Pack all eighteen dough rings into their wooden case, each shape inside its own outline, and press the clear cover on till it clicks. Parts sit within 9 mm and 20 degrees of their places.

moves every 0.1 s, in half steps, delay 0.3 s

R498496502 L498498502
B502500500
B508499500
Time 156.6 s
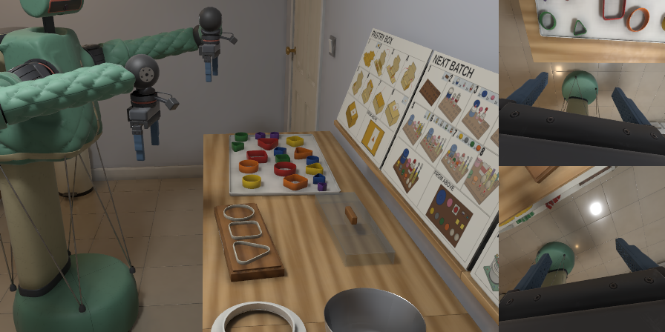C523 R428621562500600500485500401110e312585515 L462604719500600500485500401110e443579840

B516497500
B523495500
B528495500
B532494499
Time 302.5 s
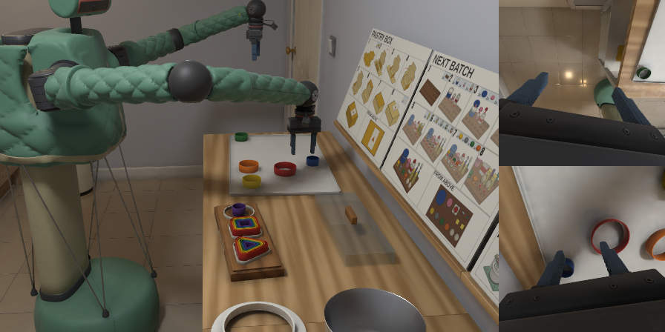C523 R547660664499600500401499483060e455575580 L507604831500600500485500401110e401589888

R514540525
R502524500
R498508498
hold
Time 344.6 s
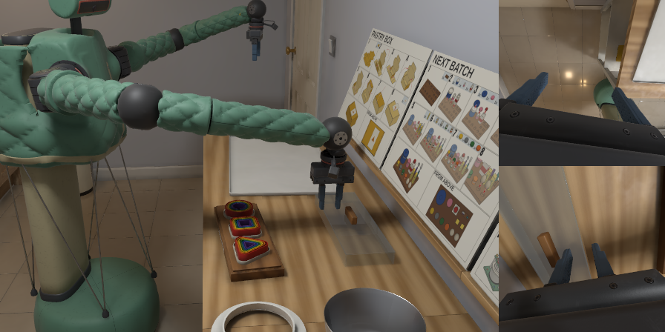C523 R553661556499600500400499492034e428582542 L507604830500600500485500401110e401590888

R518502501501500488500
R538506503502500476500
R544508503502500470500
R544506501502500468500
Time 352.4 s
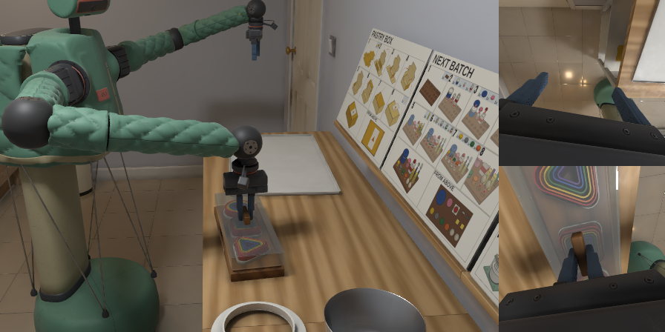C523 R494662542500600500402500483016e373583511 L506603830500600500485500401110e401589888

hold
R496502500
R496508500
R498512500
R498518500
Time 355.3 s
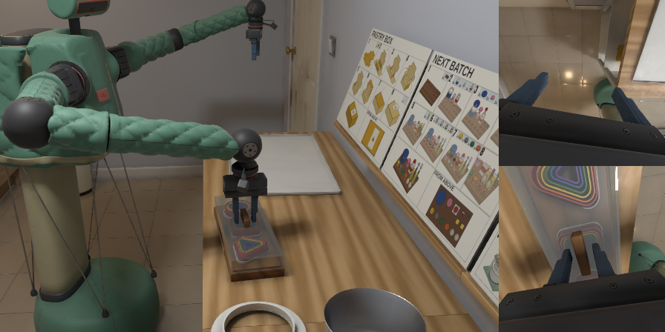C523 R494664542500600500402500483036e373583511 L506603830500600500485500401110e401590888

R498460500
R496430502
R494406504500500500540e498474502
R483396511500500500540e496470502
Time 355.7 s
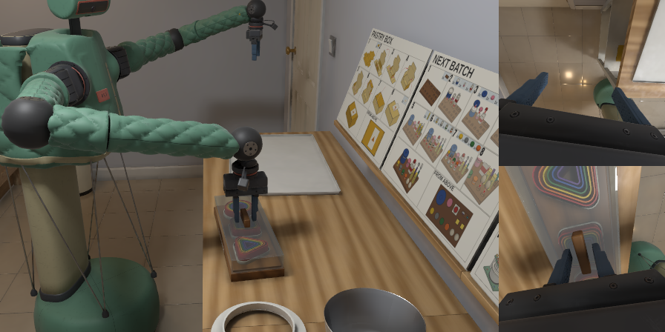C523 R494661542500600500402500483036e373583511 L507603830500600500485500401110e402590888

R472398522500500500540e492472501
R460408533500500500540
R453418539500500500540
R458438535500500500524
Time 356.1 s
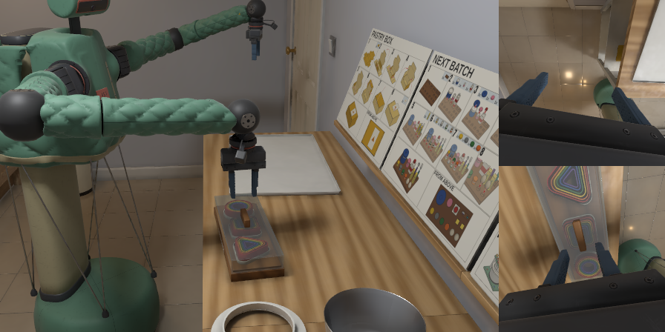C523 R491640545500600500402500483067e368578511 L506603830500600500485500401110e401589888

R470462524
R485480513
R494492504
hold
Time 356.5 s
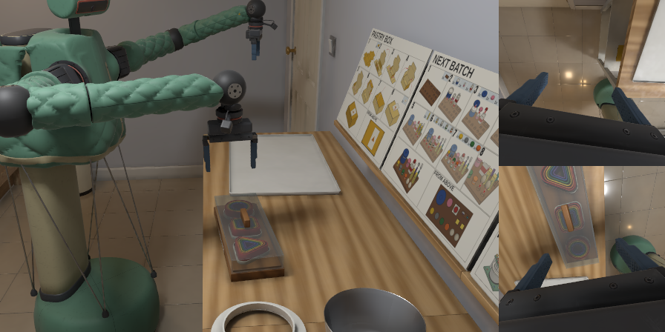C523 R484628551501600499402501483110e364576510 L506603830500600500485500401110e402590888

hold
hold
hold
hold
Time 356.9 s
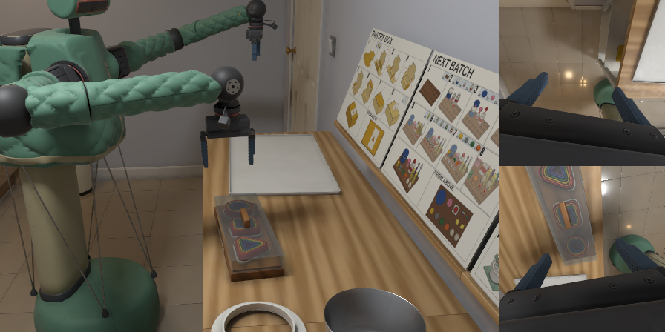C523 R483626552500600500401500483110e363576510 L507603830500600500485500401110e402590888

hold
hold
hold
hold
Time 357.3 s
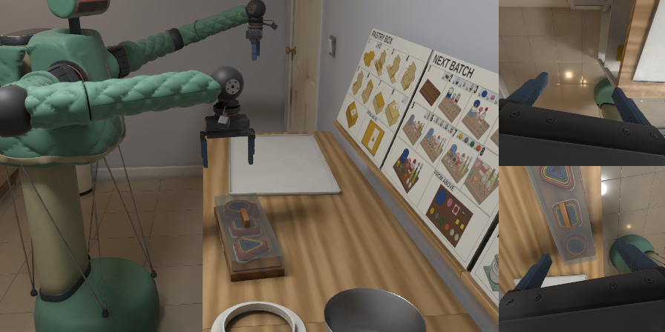C523 R482626552500600500401500483110e363576510 L506603830500600500485500401110e402590888

hold
hold
hold
hold
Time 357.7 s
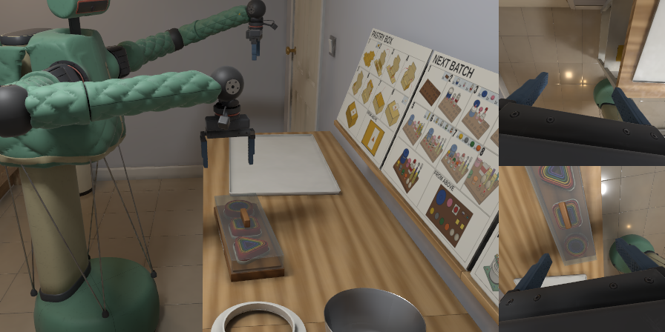C523 R483626552500600500401500483110e363576510 L507603830500600500485500401110e402590888

done
